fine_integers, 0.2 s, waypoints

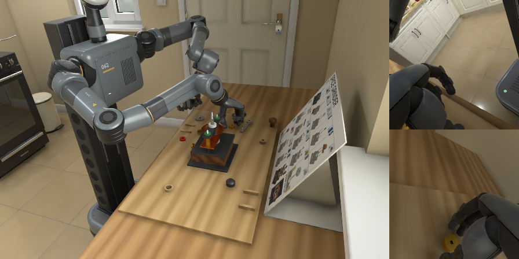R 576 112 36, 0 0 -100, 50 87 0, 38, tips 17 19 124, 26 74 125, 6 74 125, -13 40 67. L 380 119 51, 0 1 -100, 33 94 1, 30, tips 17 -15 108, 27 -78 109, 6 -44 74, -13 -40 66. Base. Camera 1003 -778 610, -48 71 -52, 85 53 -7
57649,11171,3624,8097,30329,-50,3844,1673,1944,12382,2603,7434,12474,560,7441,12490,-1309,4012,6670,37951,11941,5110,-5290,-30929,-135,2969,1729,-1467,10788,2683,-7800,10918,560,-4372,7439,-1312,-4037,6642,0,0,0

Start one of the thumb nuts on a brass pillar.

57667,11180,3006,8109,30320,-32,3879,1682,1931,12384,2633,7493,12470,560,7445,12486,-1320,4023,6623,37948,11921,5116,-5291,-30930,-137,3004,1732,-1416,10835,2651,-7808,10912,560,-4374,7450,-1332,-4032,6619,-1,0,-3
